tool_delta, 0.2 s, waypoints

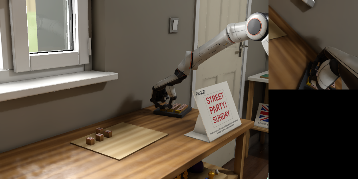R 150 443 1561, 0 100 0, -89 0 45, 0, tips 24 56 154, 28 73 155, 9 62 100, -14 57 89, -31 56 80. Base. Camera 1218, 0 21 98, 100 -1 0

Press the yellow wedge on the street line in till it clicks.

R501497520501500500500t502512495i501489495m500500497r500501496l501501498 B500500500
